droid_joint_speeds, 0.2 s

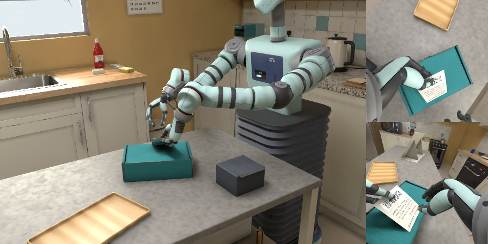R joints 61 12 -25 82 40 -96 109, 652 -12 159, 25 49 -84, 89 -46 0, 18, tips 13 24 104, 18 54 105, 3 55 105. L joints 79 32 -51 53 102 -84 140, 683 79 134, 13 -83 -54, -28 -55 79, 0, tips 13 -33 104, 18 -41 105, 3 -41 105. Torso joints 239. Base. Camera 1227 1063 605, -51 -79 -34, -84 55 -3

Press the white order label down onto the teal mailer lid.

[0.14, -0.04, -0.07, -0.46, -0.14, 0.42, -0.16, 0.79, 0.000, 0.000, 0.000, 0.000, 0.000, 0.000, 0.000, 0.000, 0.000, -0.08, -0.05, 0.03, -0.17, -0.06, 0.11, -0.22, 1.00, 0.000, 0.000, 0.000, 0.000, 0.000, 0.000, 0.000, 0.000, 0.000, 0.000, 0.000, 0.000, 0.00]
